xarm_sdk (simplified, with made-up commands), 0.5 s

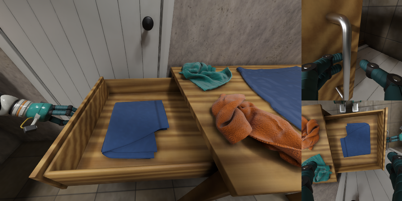R 439 23 1171, 1 0 -100, 0 100 0, 126, tips 0 -75 146, 12 74 147, -12 74 147. L 480 327 697, 25 -71 -66, -3 67 -74, 31, tips 0 23 145, 12 -23 147, -12 -26 146. Base. Head 0 40. Camera 193 0 1048, 77 0 -64, 0 -100 0
right.set_servo_cartesian([439.2, 23.0, 1170.9, 179.8, 0.3, -180.0])
right.set_gripper_position(850)
right.move_thumb(0.0, -74.9, 145.6)
right.move_index(11.5, 73.6, 146.7)
right.move_middle(-11.5, 73.6, 146.7)
left.set_servo_cartesian([480.3, 327.3, 697.4, -131.5, 8.1, -168.2])
left.set_gripper_position(209)
left.move_thumb(0.0, 23.5, 145.4)
left.move_index(11.5, -22.9, 146.7)
left.move_middle(-11.5, -26.3, 146.2)
base.move(0.0, 0.0, 0.0)
head.move(0.1, 40.0)

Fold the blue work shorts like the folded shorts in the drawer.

right.set_servo_cartesian([443.0, 10.7, 1168.2, 178.4, 1.5, -187.3])
left.set_servo_cartesian([470.7, 353.1, 720.3, -131.5, 8.1, -168.2])
left.set_gripper_position(407)
left.move_thumb(0.0, 39.5, 145.4)
left.move_index(11.5, -38.5, 146.7)
left.move_middle(-11.5, -38.4, 146.2)
